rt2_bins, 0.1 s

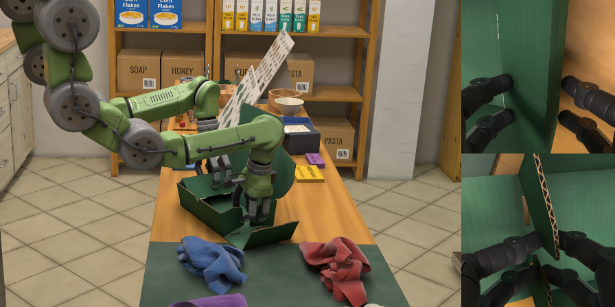R 525 -177 877, -2 24 -97, -1 97 24, 0, tips 18 -2 141, 18 12 145, -18 8 143, -18 -6 142. L 538 35 893, 3 -27 -96, -6 96 -27, 42, tips 18 28 147, 18 -30 147, -18 -30 147, -18 28 147. Base. Camera -273 -1541 1592, 45 83 -33, 88 -47 3

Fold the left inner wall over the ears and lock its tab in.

0 128 128 128 128 128 128 255 128 128 128 128 128 128 128 128 128 128 128 128 128 130 131 122 127 128 207 128 128 128 128 129 128 128 129 127 128 128 128 128 128 128
